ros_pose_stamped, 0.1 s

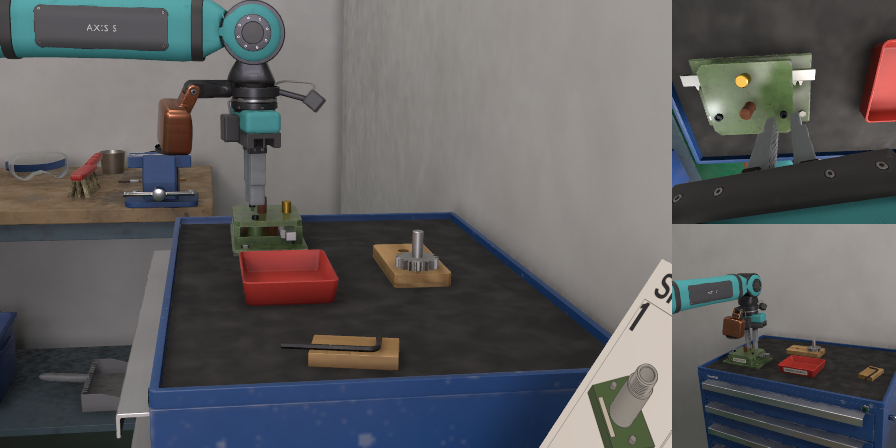R 689 -125 1040, 0 0 -100, 7 -100 0, 16. Camera 494 -1310 1277, 25 94 -23, 97 -25 1
pose: {position: {x: 0.6890, y: -0.1250, z: 1.0397}, orientation: {x: 0.999, y: 0.034, z: -0.002, w: 0.001}}
gripper: {position: 0.0164}

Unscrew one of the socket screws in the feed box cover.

pose: {position: {x: 0.6900, y: -0.1235, z: 1.0184}, orientation: {x: 0.999, y: 0.034, z: -0.002, w: 0.001}}
